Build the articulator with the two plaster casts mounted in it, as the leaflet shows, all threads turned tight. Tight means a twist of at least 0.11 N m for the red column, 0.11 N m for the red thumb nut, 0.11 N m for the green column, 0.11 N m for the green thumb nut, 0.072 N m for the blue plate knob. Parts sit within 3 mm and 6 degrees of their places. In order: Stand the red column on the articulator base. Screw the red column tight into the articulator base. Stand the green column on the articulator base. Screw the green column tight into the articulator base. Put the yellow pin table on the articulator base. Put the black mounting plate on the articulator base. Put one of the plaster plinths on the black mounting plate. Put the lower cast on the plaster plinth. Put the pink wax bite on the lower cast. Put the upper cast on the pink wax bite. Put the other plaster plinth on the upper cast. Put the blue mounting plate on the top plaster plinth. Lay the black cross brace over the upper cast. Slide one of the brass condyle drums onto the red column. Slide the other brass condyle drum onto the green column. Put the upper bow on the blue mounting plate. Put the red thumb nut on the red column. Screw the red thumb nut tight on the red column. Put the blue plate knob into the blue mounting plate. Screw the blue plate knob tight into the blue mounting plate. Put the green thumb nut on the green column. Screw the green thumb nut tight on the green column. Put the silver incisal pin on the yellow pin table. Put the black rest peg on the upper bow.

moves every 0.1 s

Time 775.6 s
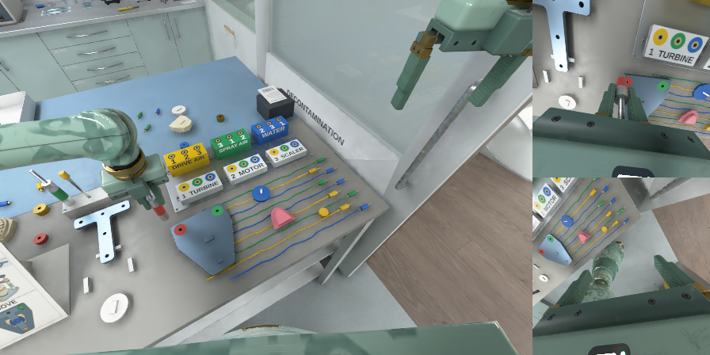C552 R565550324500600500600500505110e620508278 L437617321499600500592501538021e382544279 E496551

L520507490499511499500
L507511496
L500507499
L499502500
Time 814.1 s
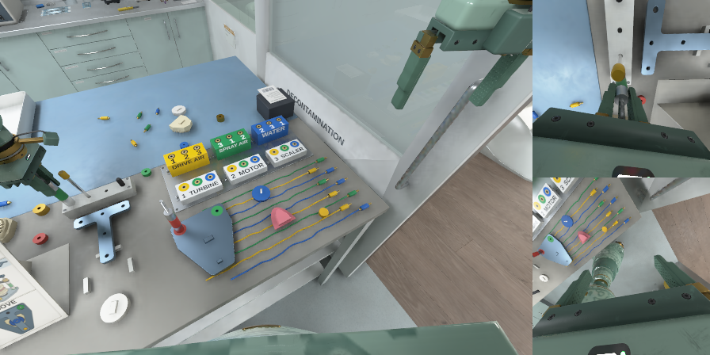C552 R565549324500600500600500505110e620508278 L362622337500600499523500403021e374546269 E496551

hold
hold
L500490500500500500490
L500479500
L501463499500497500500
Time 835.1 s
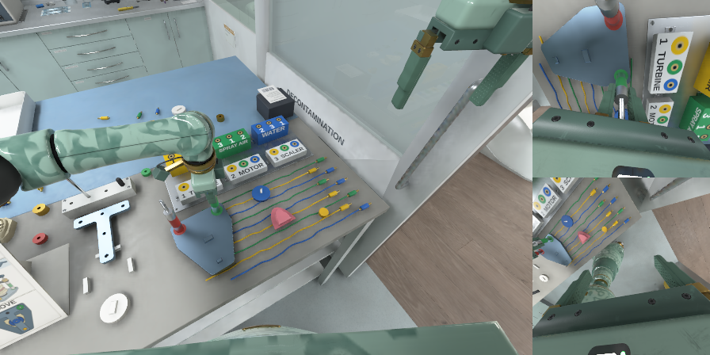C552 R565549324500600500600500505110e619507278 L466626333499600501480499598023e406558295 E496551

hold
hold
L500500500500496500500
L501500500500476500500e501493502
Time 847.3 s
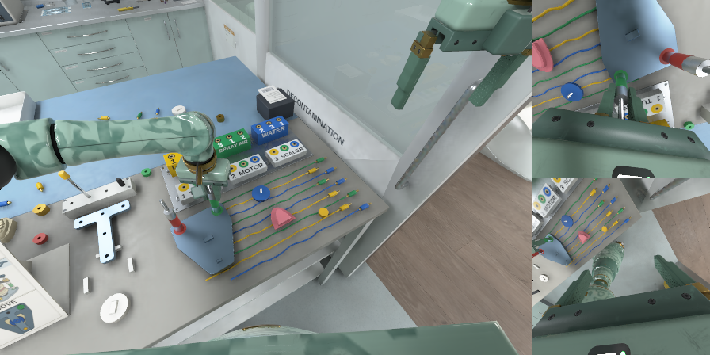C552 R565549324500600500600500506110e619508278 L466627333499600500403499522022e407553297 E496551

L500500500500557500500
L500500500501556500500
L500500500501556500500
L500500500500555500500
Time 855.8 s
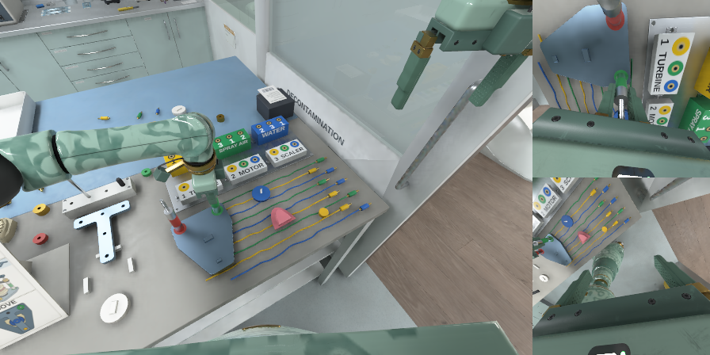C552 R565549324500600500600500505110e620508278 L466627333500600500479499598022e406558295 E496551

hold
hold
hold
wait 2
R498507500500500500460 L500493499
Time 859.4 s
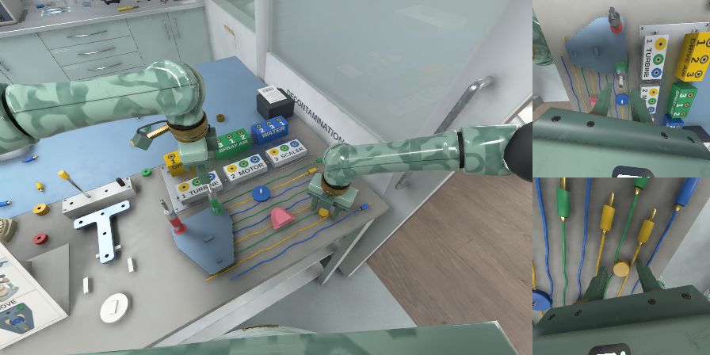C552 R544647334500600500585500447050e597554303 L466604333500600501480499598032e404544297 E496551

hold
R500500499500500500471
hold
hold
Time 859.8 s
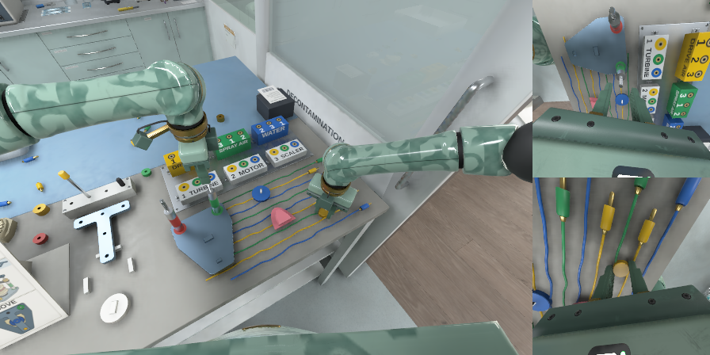C552 R544647334500600500585500447026e597554303 L466604333500600501480499598032e404544297 E496551

hold
hold
R500499500500500500492
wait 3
R500491499500499500500 L502495498500494498540
R498479498500497502500 L505490496500486496540
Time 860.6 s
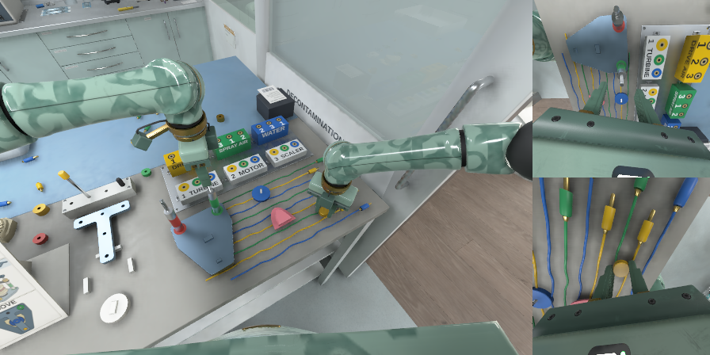C552 R543644333499600500586500449027e597553303 L466602333502600501473499596064e403543297 E496551

R489464495500492507500 L508484494499475493531
R480452492500486512500 L511480492498466491500e492484496
R474445490501481517500 L512478491496462490500e491482495
R470441488502478520500 L512478492495459488500
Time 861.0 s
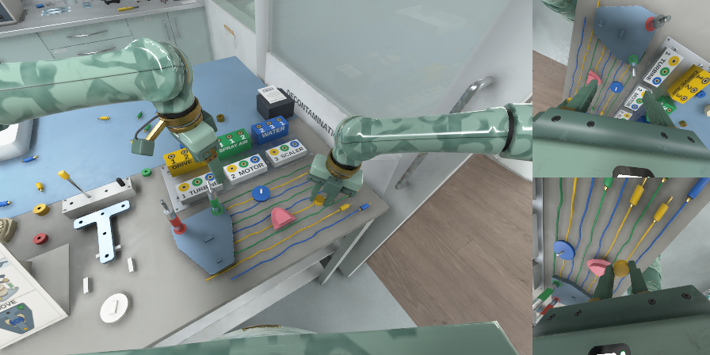C552 R534623330479598499593519470027e605545300 L471594329515599501429510570080e400537295 E496551

R469442487505476522500 L511480493493459488500
R467441487507475524500 L510481493491459488500
R468440487509476524500 L510482493489460488500
R468439488511477525500 L511482493488460488500
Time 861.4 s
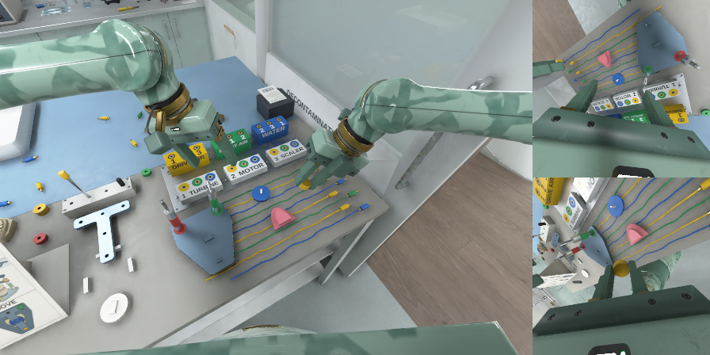C552 R520597325448585498585552508027e612542294 L476586326532595502406531513080e395533292 E496551

R468439488512479524500 L510481494486460488500e491488492
R469440488513481522500 L510481493484461488500
R473446489512485519500 L509482493482463488500
R477453490510489515500 L510482493481463487500
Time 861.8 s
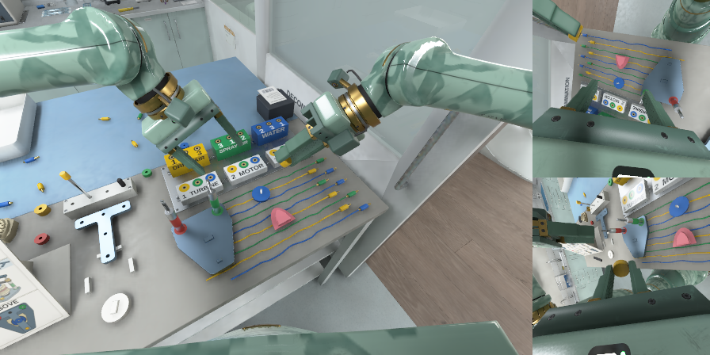C552 R508573320426568496561569539027e614542293 L480579324547588503424542451080e391530289 E496551

R484467493506494510500 L510480494480464487500
R490479496504497506500 L511480493478464487500e494489492
R495490498502498503500e499497502 L511479492476466488500
L511478492476468488500
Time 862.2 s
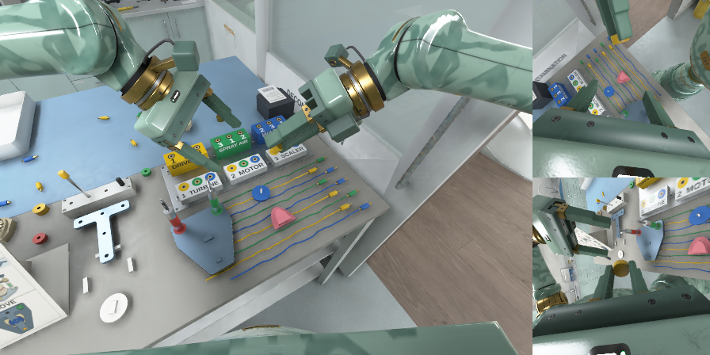C552 R504564318422562495553571546027e614540293 L485568320561579504471527408080e388524285 E496551

L510478493477472488500
L509480492479477490500
L507485494485483493500
L505490496491490496500
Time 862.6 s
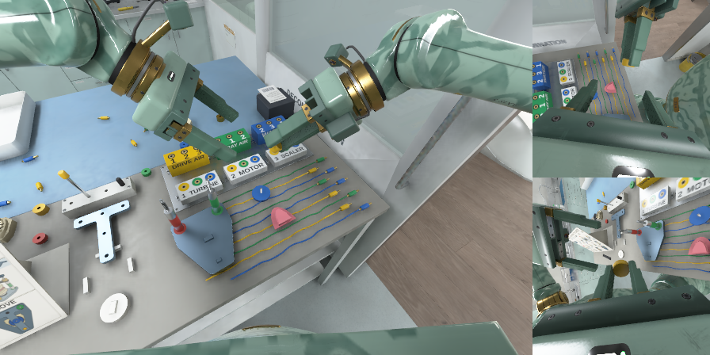C552 R504564318422562495553571546027e614539294 L488561318570571504504502400080e387520282 E496551

L503495498495496498500
L501498499
hold
hold
hold
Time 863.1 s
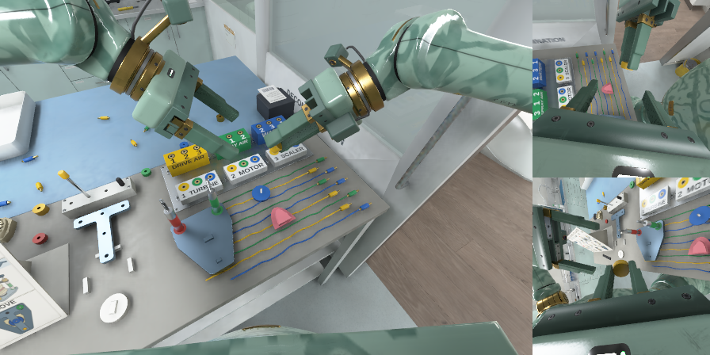C552 R504564318422562495553571545027e614539293 L489560317571571504506499400080e387520282 E496551

R496507497501500498500 L491504502500500505500
R491517494502499496500 L479511505500500512500e500490497
R484531489503498491500 L462521508499500526500e510475500
R479542486505497487500 L448527511498500538500
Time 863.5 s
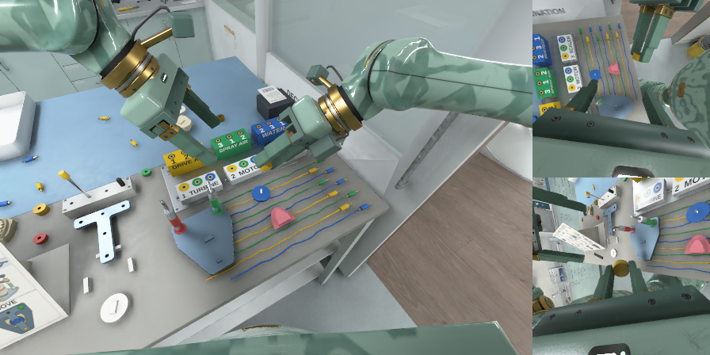C552 R499575315428570496559564549027e610540297 L477567320548588503506500400080e388515282 E496551

R477548485506495483500 L445526512498500541500
R476552484506493480500 L449522512498499538500
R476552483507493479500 L462515509499499526500
R475552483507492478500 L476509505499500515500
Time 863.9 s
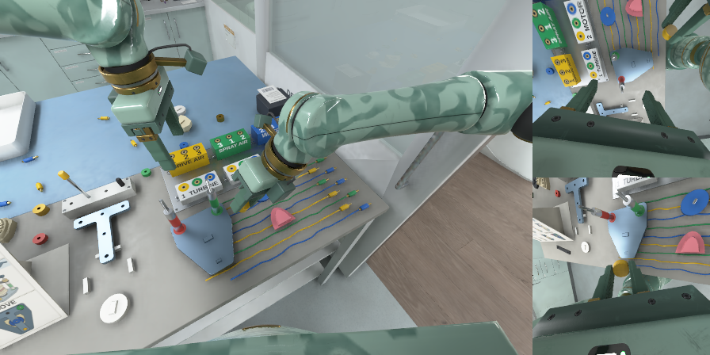C552 R488599308453588497569539561027e589540308 L457576325504600500506500400080e397506284 E496551

R476550483506492477500 L488504501500500507500
R477550483505492478500
R477550483504492479500
R477549483503492481500
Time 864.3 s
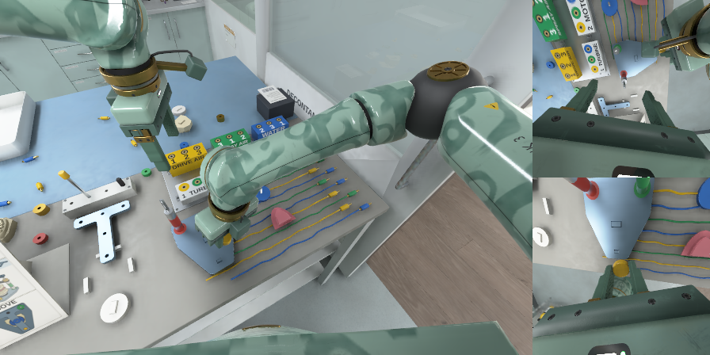C552 R477621301485599499569512571027e557543313 L456576325500600501506501400080e398505285 E496551

R480544486502493485500
R485539489502495489500
R492529493501497494500
R497518497500499498500
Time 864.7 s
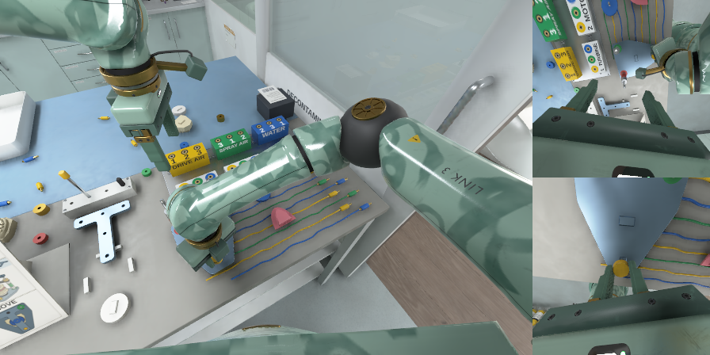C552 R472637297500600500565500576027e537551309 L456576325500600501506501400080e398505285 E496551

R500507499
R501502500500500500500
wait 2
R500499499
hold
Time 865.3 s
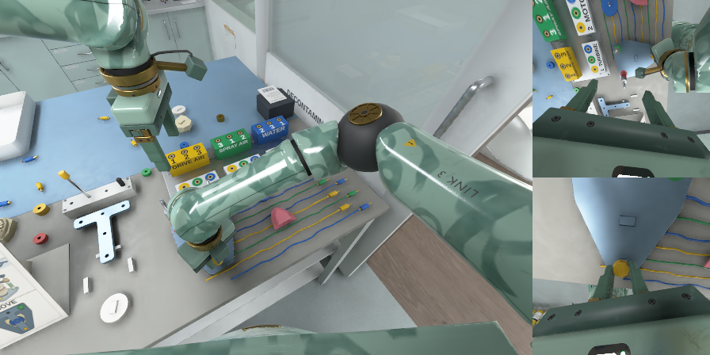C552 R472638297500600500565500576027e537553308 L456576325500600501506501400080e398505285 E496551

hold
R501503502
R501507503
R501509502
R501508501
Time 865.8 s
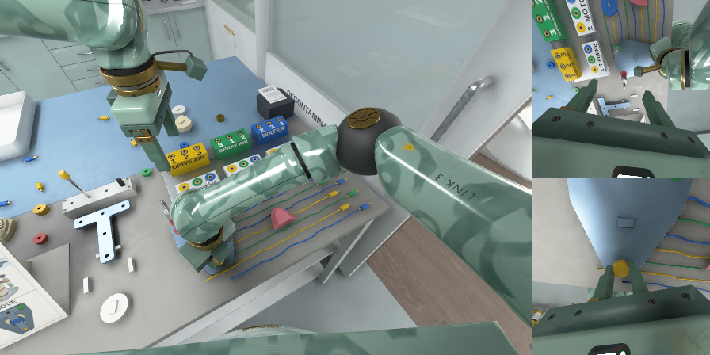C552 R472641298500600500565500576027e537555308 L456576325500600501506501400080e398505285 E496551

R500506500
R500504499
hold
hold
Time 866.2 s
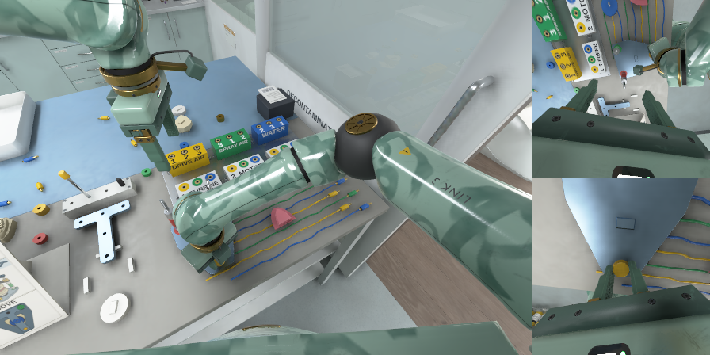C552 R472643298500600500565500576027e537556307 L456576325500600501506501400080e398505285 E496551

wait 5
R501499499500500500513
hold
hold
hold
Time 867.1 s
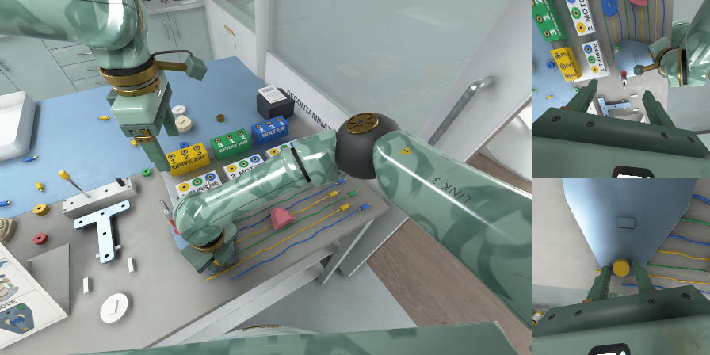C552 R472643298500600500565500576040e537556307 L456576325500600501506501400080e398505285 E496551

hold
hold
E507499
E529494
E561488
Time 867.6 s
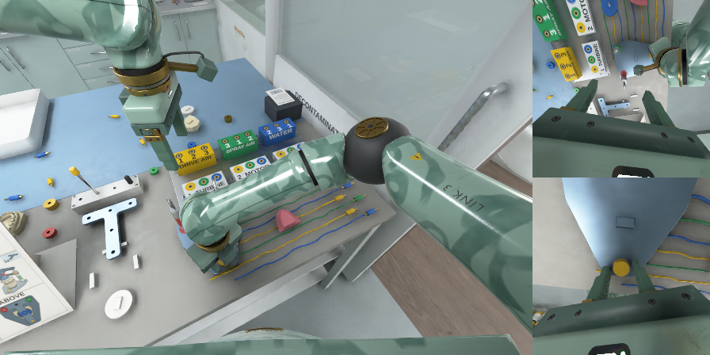C551 R477643300500600500570500571040e542556305 L462577328500600501500501400080e402505292 E500551

E595482
E621477
E636474
E636473
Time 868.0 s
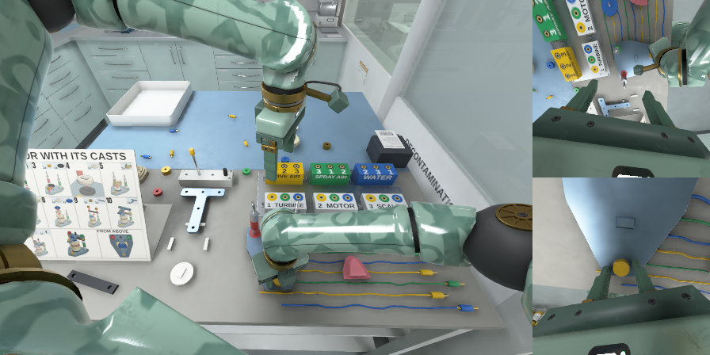C545 R515645301500600500596500527040e573558273 L516579333501600500450501413080e446507331 E530545

E623476
E599480
E564487
hold
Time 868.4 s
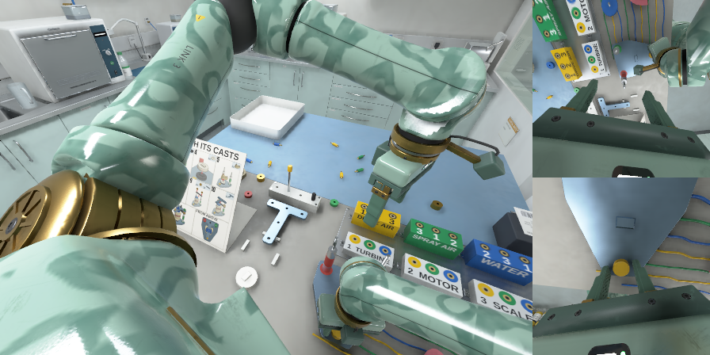C541 R542647289500600500599500486040e585560240 L556581318501600500420501440080e491509344 E553540

hold
hold
hold
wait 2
R499492500
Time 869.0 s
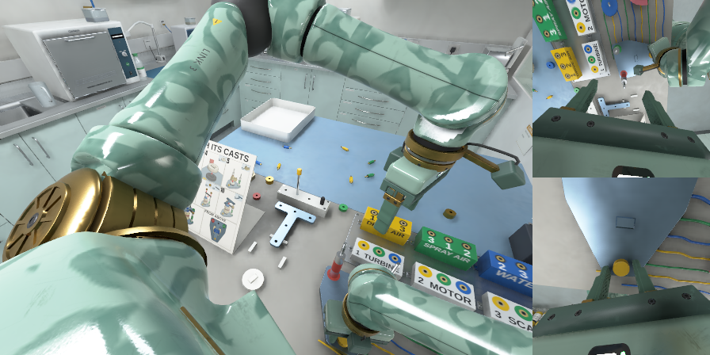C540 R544647288500600500599500484040e585560238 L558581316501600500418501443080e494509344 E555540

R500482500
R500471500
R500465499
R500470499
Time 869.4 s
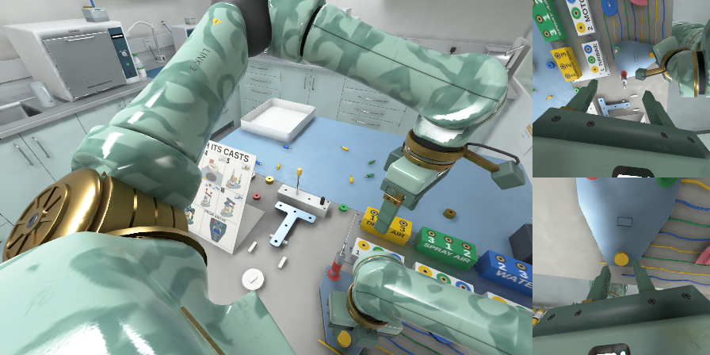C540 R544635288500600501599500484040e588552238 L558581316501600500418501443080e494509344 E555540

R499482500
R500492500
R500497500
hold
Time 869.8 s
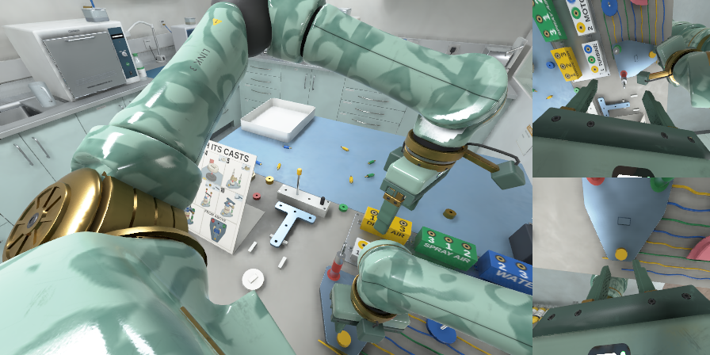C540 R544630288500600500599500484040e588549238 L558581316501600500418501443080e494509344 E555540

hold
E498500
E483501
E456502
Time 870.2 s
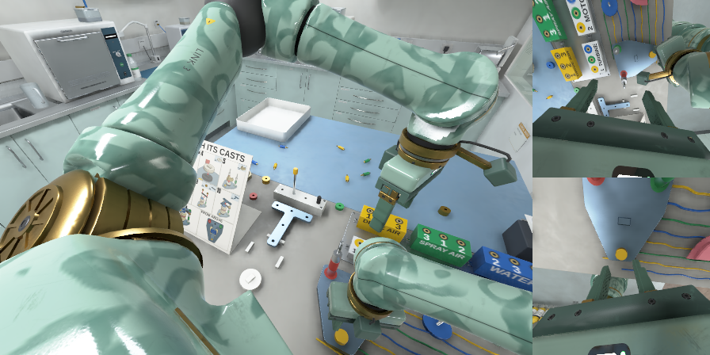C540 R541630290500600500599500487040e588548241 L555581318501600500420501439080e489509344 E553540

E422503
E392504
E372505
E366505
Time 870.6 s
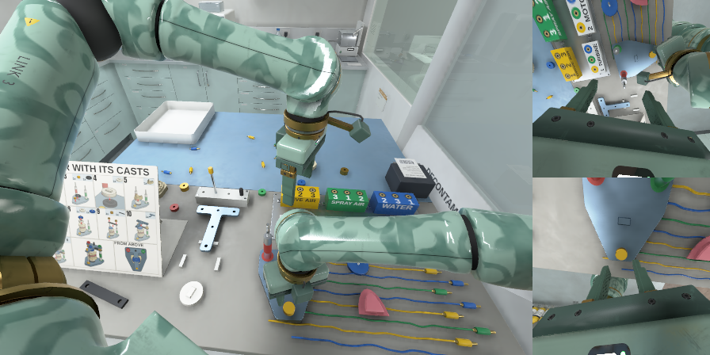C541 R509630301500600500594500533040e573548279 L509580333501600500456501410080e439509327 E526541

E375505
E398504
E431502
hold
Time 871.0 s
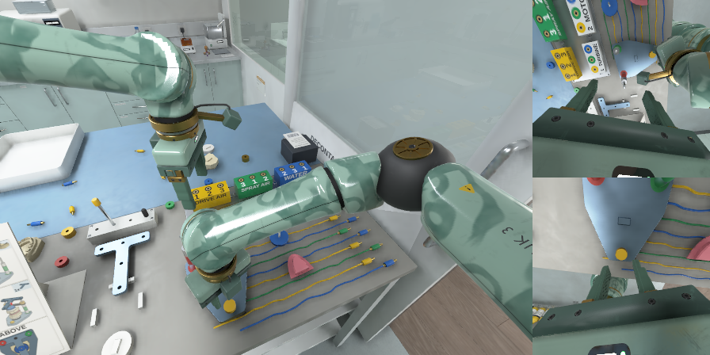C542 R479629298500600500572500569040e546548304 L465580327500600501497501400080e404508292 E502542

hold
hold
hold
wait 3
B499501499
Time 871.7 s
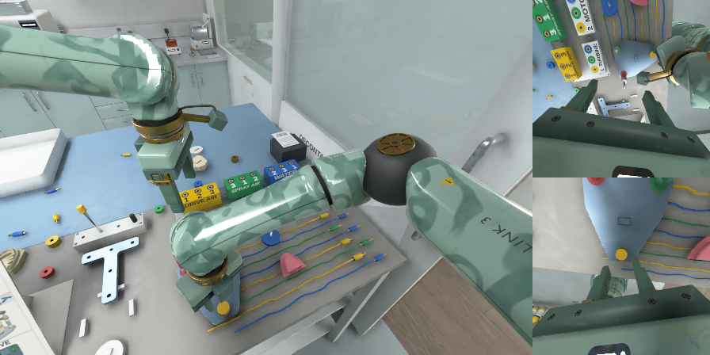C542 R476629298500600500570500571040e543548306 L462580326500600501500501400080e402508289 E500542

B497504497
R500500499 B493507495
B489511492
B486515489
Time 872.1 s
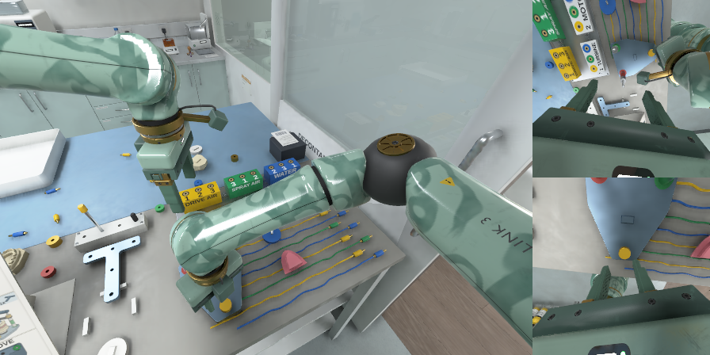C542 R476630298500600500570500571040e543548305 L462580326500600500500500400080e401508289 E500542

B484518487
B481521485
B478524483
B476527481
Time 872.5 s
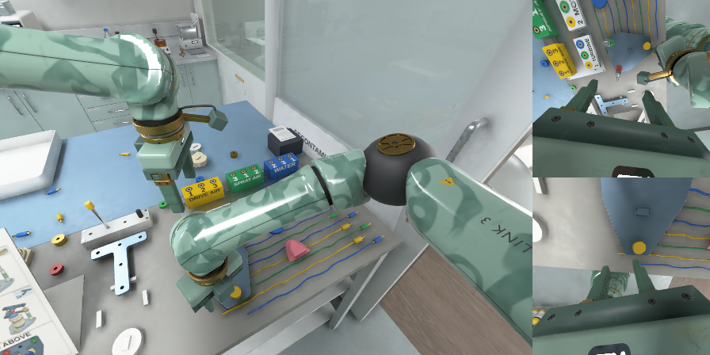C542 R476630298500600500570500571040e543548305 L462580326500600500500500400080e401508289 E500542

B474529480
B472531478
B471532477
B469534476
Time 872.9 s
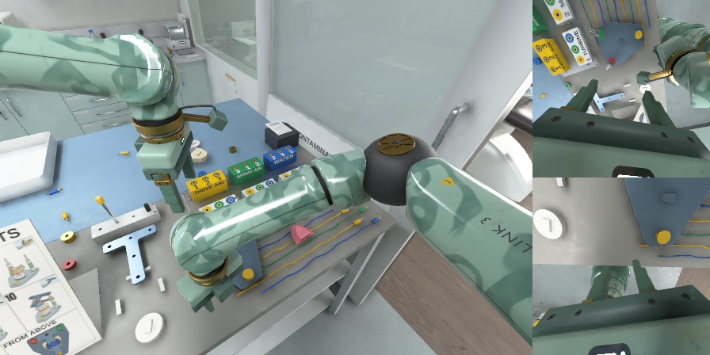C542 R476630298500600500570500571040e543548305 L462580326500600501500501400080e402508289 E500542

B469534476
B469534475
B469534475
B469534476
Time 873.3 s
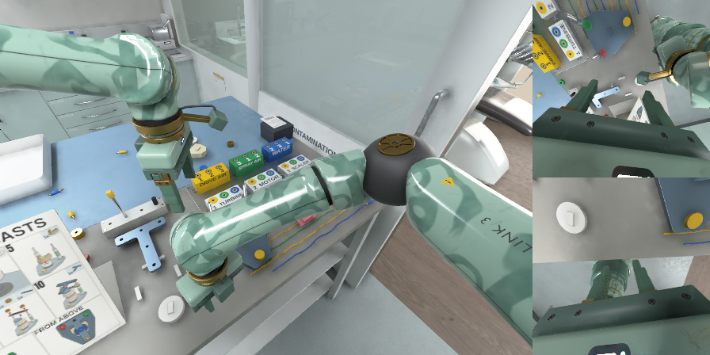C542 R476630298500600500570500571040e543548306 L462580326500600501500501400080e402508289 E500542

B471533477
B472532478
B474529479
L501500501 B475527480
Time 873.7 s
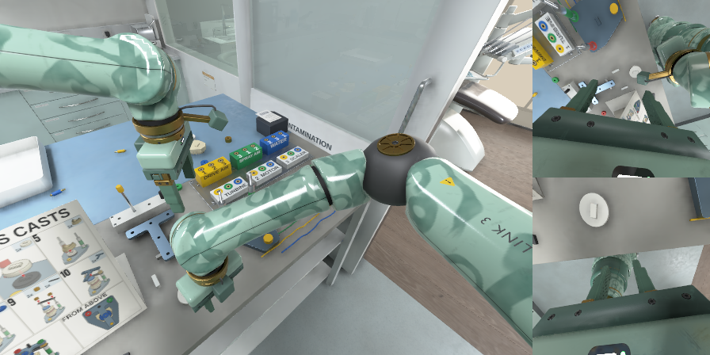C542 R477630298500600500570500571040e543548306 L462580326500600501500501400080e402508290 E500542

B477524483
B480522485
B483519486
B486515489
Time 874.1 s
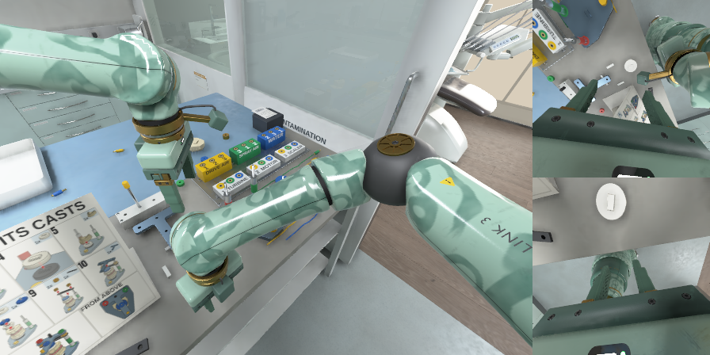C542 R477629298500600500570500571040e544548306 L462580326500600501500501400080e402508290 E500542

B488512491
B492509494
B496505497
B498502498
